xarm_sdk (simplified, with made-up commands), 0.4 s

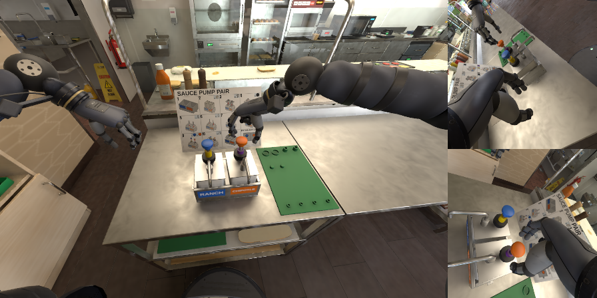R 503 -40 256, -1 2 -100, 49 87 1, 59, tips 15 10 124, 24 84 125, 6 84 125, -10 40 66, -21 40 59. L 441 322 257, -1 1 -100, -10 100 1, 40, tips 15 -19 125, 23 -74 126, 6 -75 125, -10 -41 66, -21 -40 59. Base. Camera 131 4 562, 71 4 -71, 6 -100 0
right.set_servo_cartesian([502.7, -39.9, 256.3, 179.3, -1.3, 151.0])
right.set_gripper_position(520)
right.move_thumb(14.8, 10.0, 124.3)
right.move_index(23.7, 83.7, 125.5)
right.move_middle(6.1, 83.8, 125.1)
right.move_ring(-10.1, 40.1, 65.8)
right.move_little(-21.1, 39.5, 59.1)
left.set_servo_cartesian([440.6, 321.9, 256.9, 179.6, -0.4, -174.4])
left.set_gripper_position(354)
left.move_thumb(14.7, -19.5, 124.7)
left.move_index(23.4, -74.4, 125.6)
left.move_middle(6.1, -74.6, 125.5)
left.move_ring(-9.8, -40.5, 66.0)
left.move_little(-21.1, -39.6, 59.5)
base.move(0.0, 0.0, 0.0)

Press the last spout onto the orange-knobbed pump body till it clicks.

right.set_servo_cartesian([493.5, -41.0, 257.8, 180.2, -0.2, 117.3])
right.set_gripper_position(516)
right.move_thumb(14.8, 9.7, 124.4)
right.move_index(23.4, 84.3, 125.4)
right.move_middle(6.1, 83.7, 125.1)
right.move_ring(-10.1, 40.0, 65.4)
right.move_little(-21.0, 39.7, 58.8)
left.set_servo_cartesian([440.6, 322.2, 257.0, 179.6, -0.3, -174.4])
left.set_gripper_position(355)
left.move_thumb(14.6, -19.6, 124.7)
left.move_index(23.9, -74.8, 125.7)
left.move_middle(5.5, -74.5, 125.3)
left.move_ring(-9.9, -40.2, 65.3)
left.move_little(-20.8, -39.6, 59.5)
